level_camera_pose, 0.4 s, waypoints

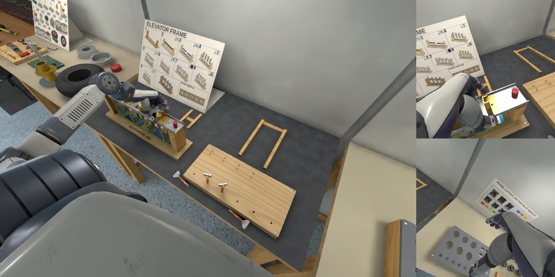R 580 143 -54, 0 100 0, 56 0 83, 96, tips 15 -12 123, 21 106 124, 4 106 125, -13 107 122, -28 104 102. L -191 519 525, 35 91 -22, -55 1 -83, 34, tips 15 -13 124, 15 -80 125, 6 -43 74, -10 -40 65, -21 -38 59. Base. Camera 700, 0 79 62, 100 0 0
R645536237500600500556500583096t500500500i500500500m500500500r500500500l500500500 L452630381535591478445501417034t500500500i500500500m500500500r500500500l500500500 B500500500

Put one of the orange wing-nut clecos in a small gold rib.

L458621374525593474426502433031t500494500i500506500r500500501l500500501
